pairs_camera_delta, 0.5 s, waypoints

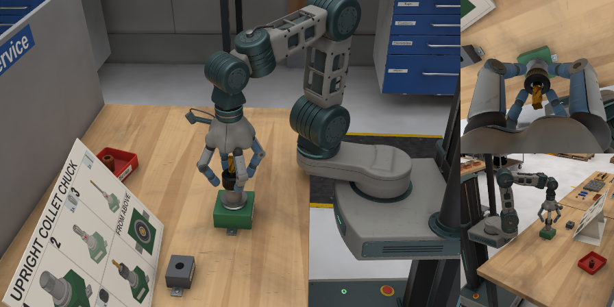R 5 51 1150, 5 81 58, 94 -23 24, 61, tips 0 -40 157, 40 0 157, 0 40 157, -40 0 157. Base. Camera 834, -5 -81 -58

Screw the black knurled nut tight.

position x=+0 y=+0 z=+0 rotation rx=+0.0 ry=+0.2 rz=+0.2 grip=-14 thumb thumb_x=+0 thumb_y=+7 thumb_z=+0 index index_x=-6 index_y=+0 index_z=+0 middle middle_x=+0 middle_y=-8 middle_z=+0 ring ring_x=+7 ring_y=+0 ring_z=+0 | base forward=+0 left=+0 turn_left=+0.0
